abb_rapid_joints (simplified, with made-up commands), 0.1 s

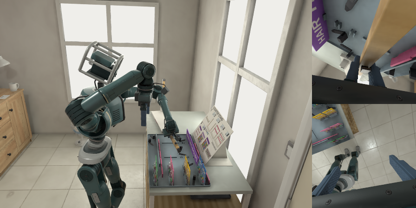R joints 166 57 -128 97 -50 115 -145, 333 -338 509, 1 0 -100, 0 -100 0, 110. L joints 87 26 -116 93 -110 99 2, 456 242 82, 2 63 -78, -93 -28 -25, 20. Torso joints 490. Base. Camera 435 -1200 933, -6 92 -38, 100 8 3
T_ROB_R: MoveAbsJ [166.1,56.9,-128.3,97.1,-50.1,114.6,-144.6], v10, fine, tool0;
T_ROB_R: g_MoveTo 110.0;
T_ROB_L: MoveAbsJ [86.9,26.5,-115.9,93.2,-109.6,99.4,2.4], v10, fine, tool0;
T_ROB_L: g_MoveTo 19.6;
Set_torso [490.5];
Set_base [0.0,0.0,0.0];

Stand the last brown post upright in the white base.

T_ROB_L: MoveAbsJ [88.1,30.5,-115.4,100.1,-113.1,99.1,13.0], v300, fine, tool0;
T_ROB_L: g_MoveTo 0.0;
Set_base [-0.2,0.2,0.0];
